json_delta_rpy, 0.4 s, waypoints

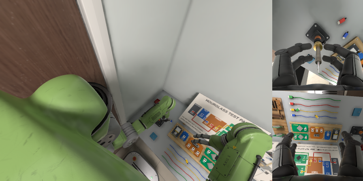R 416 -190 235, 0 0 -100, 0 100 0, 126, tips 18 -74 147, 18 74 147, -18 74 147, -18 -74 147. L 460 113 84, 0 0 -100, 60 -80 0, 28, tips 18 22 130, 18 -22 131, -18 -20 130, -18 21 130. Base. Camera 90 51 840, 48 43 -77, 66 -75 0

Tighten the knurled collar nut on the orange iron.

{"right": {"position": {"x": -0.4, "y": 0.6, "z": -0.2}, "index": {"index_x": 0.0, "index_y": -0.1, "index_z": 0.0}, "middle": {"middle_x": 0.0, "middle_y": -0.1, "middle_z": 0.0}, "ring": {"ring_x": 0.0, "ring_y": 0.1, "ring_z": 0.0}}, "left": {"position": {"x": 15.1, "y": -8.0, "z": 0.0}, "rotation": {"roll": 0.1, "pitch": 0.0, "yaw": 54.3}, "thumb": {"thumb_x": -0.1, "thumb_y": 0.0, "thumb_z": -0.1}, "index": {"index_x": 0.0, "index_y": -0.8, "index_z": -0.9}, "middle": {"middle_x": 0.0, "middle_y": -0.7, "middle_z": 0.7}, "ring": {"ring_x": 0.0, "ring_y": 0.5, "ring_z": 0.3}}, "base": {"forward": -0.2, "left": 0.6, "turn_left": 0.0}}
